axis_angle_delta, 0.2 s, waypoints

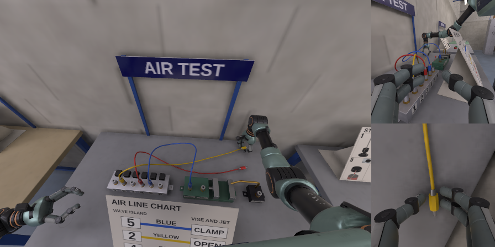R 568 -418 17, 0 0 -100, 99 16 0, 23, tips 0 -21 145, 12 19 147, -12 19 146. L 310 382 181, 20 -98 1, -98 -20 -8, 28, tips 0 23 145, 12 -22 147, -12 -22 146. Base. Camera 133 -7 739, 68 -7 -73, -10 -99 0

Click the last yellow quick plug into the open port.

right position: 0.0 0.0 0.0; gripper: 1.7; thumb: 0.0 0.4 0.0; index: 0.0 -0.4 0.0; middle: 0.0 -0.4 0.0
left position: 0.0 0.0 0.0; rotation: -0.14 -0.99 -0.05 0.1; gripper: 2.8; thumb: 0.0 0.1 0.0; index: 0.0 -0.1 0.0; middle: 0.0 0.0 0.0
base: 0.0 0.0 0.0
